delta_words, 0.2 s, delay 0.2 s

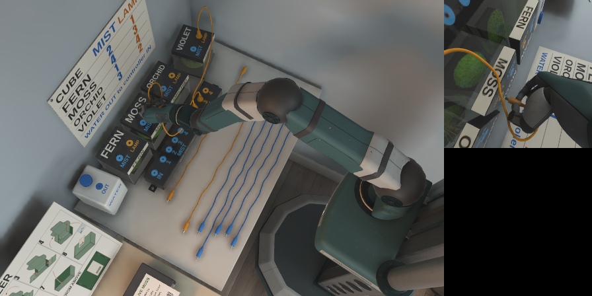R -214 1197 631, -36 45 82, -92 -3 -39, 1, tips 19 34 106, 19 56 108, 7 45 62. Base. Camera 1361, 1 93 37, 100 -2 0

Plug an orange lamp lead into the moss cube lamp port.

R left 1 down 10 tipaway 1 close 1t500507496i501493496m500499501 B500500500
